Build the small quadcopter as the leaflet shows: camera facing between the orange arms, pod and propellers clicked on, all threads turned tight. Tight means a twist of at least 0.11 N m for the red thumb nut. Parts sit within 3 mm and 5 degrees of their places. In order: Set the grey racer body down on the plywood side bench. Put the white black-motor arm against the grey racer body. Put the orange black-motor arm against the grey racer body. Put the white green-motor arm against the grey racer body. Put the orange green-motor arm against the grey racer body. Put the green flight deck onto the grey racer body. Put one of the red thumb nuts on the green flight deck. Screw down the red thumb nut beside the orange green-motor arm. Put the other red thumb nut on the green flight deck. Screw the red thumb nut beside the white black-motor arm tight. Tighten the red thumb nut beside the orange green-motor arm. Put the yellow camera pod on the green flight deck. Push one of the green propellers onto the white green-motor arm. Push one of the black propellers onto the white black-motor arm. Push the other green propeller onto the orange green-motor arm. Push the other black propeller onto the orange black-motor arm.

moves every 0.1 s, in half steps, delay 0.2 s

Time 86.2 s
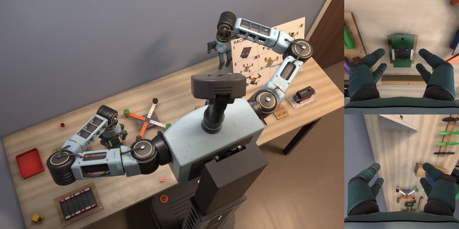C561 R559802489500600500542500409085t519449631i519550631m481551631r481450631e629757459 L440856412500600500591500542068t519542631i519458631m481458631r481541631e413771346

L501534497
L502520499
L502510499
hold
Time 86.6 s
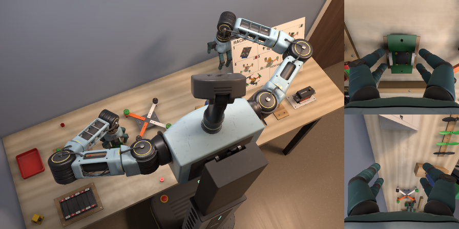C561 R559802489500600500542500409085t519449631i519550631m481551631r481450631e629757459 L440862411500600500591500542068t519542631i519458631m481458631r481541631e413773348

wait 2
Lt500494500i500505500m500505500r500495500
hold
Li500505500m500505500r500495500
Lt500495500i500505500m500505500r500495500
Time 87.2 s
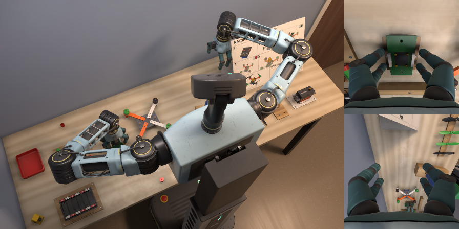C561 R559802489500600500542500409085t519449631i519550631m481551631r481450631e629757459 L440863411500600500591500542064t519540631i519460631m481459631r481540631e413774348

Lt500495500i500505500m500505500r500495500
Lt500495500i500505500m500505500r500495500
Lt500499500i500501500m500505500r500495500
Lt500498500i500504500
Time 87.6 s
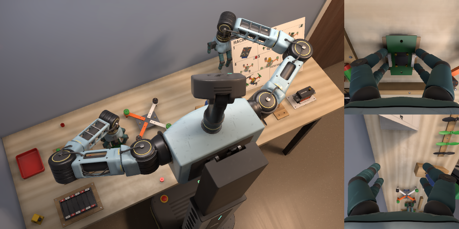C561 R559802489500600500542500409085t519449631i519550631m481551631r481450631e629757459 L440862411500600500591500542052t519533631i519465631m481466631r481534631e413774348

Lt500493499i500511498m500511498r500490498
Lt500489498i500518497m500517497r500484497
Lt500488498i500518497m500518497r500483497
Lt500489498m500517497r500483497
hold
Li500516497m500516497
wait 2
L501480497
L501458497
L499430498
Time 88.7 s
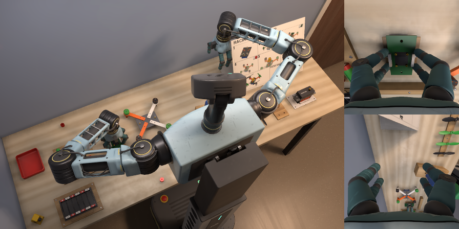C561 R559802489500600500542500409085t519449631i519550631m481551631r481450631e629757459 L440861411500600500591500542049t519532631i519467631m481467631r481532631e413773348

L504416500500498500500
L517414510498480501500
L536422524498460501500
L553442538498436501500e495494554
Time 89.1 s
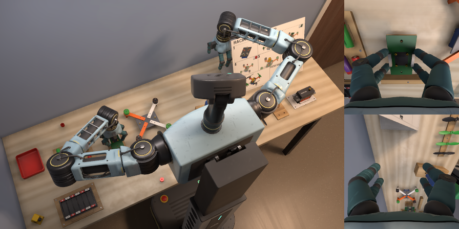C561 R559802489500600500542500409085t519449631i519550631m481551631r481450631e629757459 L441849412500600501590500544049t519532631i519467631m481467631r481532631e413770344

L567460550500420500500e496496578
L575476553500412500500
L577486554500408500500
L577492554502406499500
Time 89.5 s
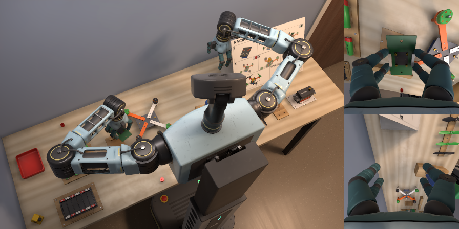C561 R559802489500600500542500409085t519449631i519550631m481551631r481450631e629757459 L451841419500600500565500576049t519532631i519467631m481467631r481532631e412769355

L577500554502406499500
L577506554502406499500
L577512554502408499500
L575520553502410499500
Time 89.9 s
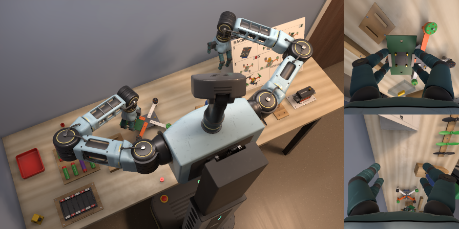C561 R559802489500600500542500409085t519449631i519550631m481551631r481450631e629757459 L464841429499600500516500599049t519532631i519467631m481467631r481532631e415772371

L571528548502416499500e541526580
L554538536502436499500
L535544522502458499500
L517534508
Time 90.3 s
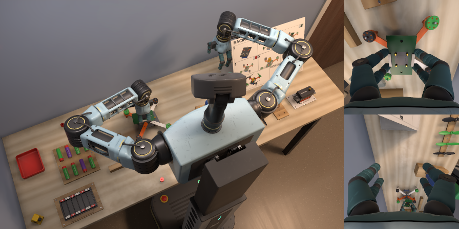C561 R559802489500600500542500409085t519449631i519550631m481551631r481450631e629757458 L476845437499600500468500595049t519532631i519467631m481467631r481532631e421777385

L504518500502492499500
L499504498
hold
hold
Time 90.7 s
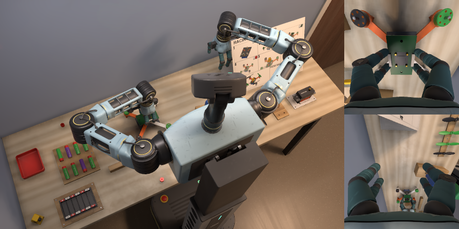C561 R559802489500600500542500409085t519449631i519550631m481551631r481450631e629757458 L478850439500600500460499591049t519532631i519467631m481467631r481532631e423779387

L500514500502498499500
L500528500501496497500
L500528500
hold
hold
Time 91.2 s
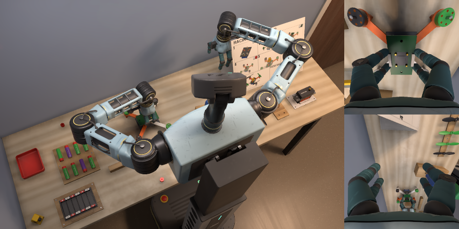C561 R559802489500600500542500409085t519449631i519550631m481551631r481450631e629757458 L478853439500600501458499591049t519532631i519467631m481467631r481532631e423781387

hold
hold
L499500498501500502500
L499504498
L501508497
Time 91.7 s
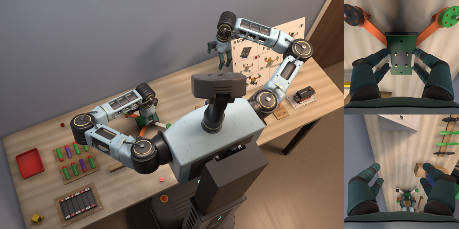C561 R559802489500600500542500409085t519449631i519550631m481551631r481450631e629757458 L478854439501600501458499591049t519532631i519467631m481467631r481532631e424781387

L501512497
L501516497500502500500
L499516498
L499512498
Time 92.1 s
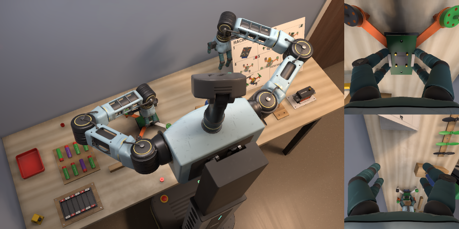C561 R559802489500600500542500409085t519449631i519550631m481551631r481450631e629757458 L478856439500600501458499591049t519532631i519467631m481467631r481532631e424782387

hold
hold
hold
Lt500492499i500512498m500512498r500488498
Lt500497500i500504500m500504500r500496500
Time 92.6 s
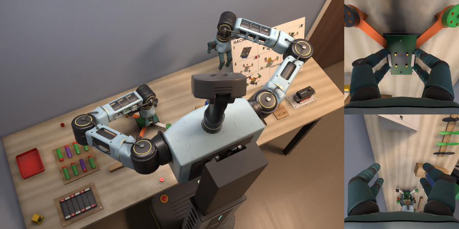C561 R559802489500600500542500409085t519449631i519550631m481551631r481450631e629757458 L478857439500600501459500591049t519532631i519467631m481467631r481532631e424783387

Lt500501500i500499500m500499500r500501500
Lt500503500i500497500m500497500r500503500
Lt500505500i500495500m500495500r500505500
Lt500508500i500493500m500492500r500508500
L500500496t500506500i500495500m500492500r500506500
